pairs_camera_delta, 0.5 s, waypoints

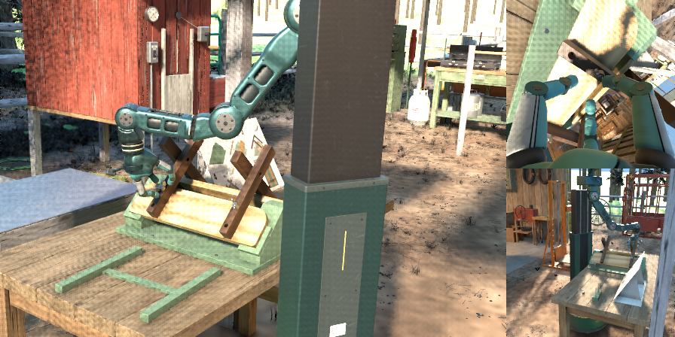R -273 47 1740, 37 56 74, 35 -82 44, 44, tips 0 -31 153, 25 15 152, -27 15 152. Base. Camera 641, 4 -97 -25

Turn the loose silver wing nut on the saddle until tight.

position x=+28 y=+10 z=+3 rotation rx=+0.0 ry=+0.1 rz=-0.2 grip=+1 thumb thumb_x=+0 thumb_y=+0 thumb_z=-1 index index_x=+2 index_y=+1 index_z=+1 middle middle_x=+0 middle_y=+0 middle_z=+0 | base forward=+0 left=+0 turn_left=-0.1
